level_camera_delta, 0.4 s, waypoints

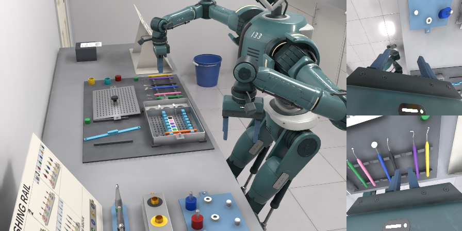R -66 698 1825, 0 100 0, -19 1 98, 20. L 191 613 1049, 0 100 0, -98 0 17, 75. Base. Camera 785, 0 46 89, 100 1 0

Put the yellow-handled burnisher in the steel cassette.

R488520571501500500500 L500500500500498499500 B500500500
